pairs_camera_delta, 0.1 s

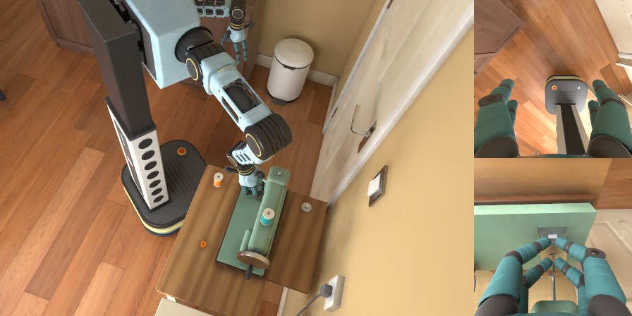R 71 115 1368, 28 58 76, 32 -81 50, 6, tips 19 -11 131, 19 11 130, -19 10 130, -19 -9 130. L -13 -475 1653, -9 50 86, 54 75 -38, 112, tips 19 66 131, 19 -66 131, -19 -66 131, -19 66 131. Base. Camera 1308, 8 -50 -86

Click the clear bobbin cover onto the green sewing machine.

R: position x=+0 y=-1 z=-1 grip=+1 thumb thumb_x=+0 thumb_y=-1 thumb_z=+0 index index_x=+0 index_y=+1 index_z=+0 middle middle_x=+0 middle_y=+0 middle_z=+0 ring ring_x=+0 ring_y=+0 ring_z=+0 | L: position x=+0 y=+0 z=+0 rotation rx=+0.0 ry=+0.1 rz=+0.0 | base forward=+0 left=+0 turn_left=+0.0
